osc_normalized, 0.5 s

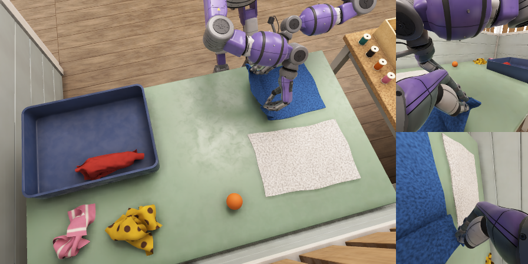R 572 -87 86, -1 -64 -76, 94 25 -22, 0, tips 14 42 123, 22 46 124, 4 51 125, -13 47 122. L 394 -87 86, -1 -64 -76, -94 27 -22, 0, tips 16 -38 125, 24 -53 126, 5 -52 126, -12 -47 122. Base. Camera 980 -497 1040, -36 10 -93, 25 97 1

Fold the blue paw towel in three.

[0.001, 0.188, -0.026, -0.133, 0.000, 0.000, 1.00, 0.000, 0.000, 0.000, 0.000, 0.000, 0.000, 0.000, 0.000, 0.000, 0.000, 0.000, 0.000, 0.002, 0.189, -0.029, -0.135, 0.003, 0.002, 1.00, 0.000, 0.000, 0.000, 0.000, 0.000, 0.000, 0.000, 0.000, 0.000, 0.000, 0.000, 0.000, 0.000, 0.000, 0.000]
